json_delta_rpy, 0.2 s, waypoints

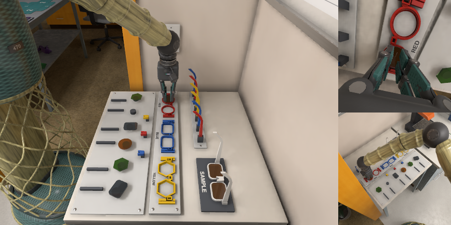R 718 188 35, 0 1 -100, -95 -31 0, 16. Base. Camera 990 -554 592, -26 72 -64, 94 34 0

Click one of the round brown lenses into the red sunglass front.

{"arm": {"position": {"x": 0.3, "y": -0.2, "z": -20.1}}, "base": {"forward": 0.2, "left": 0.0, "turn_left": 0.0}}
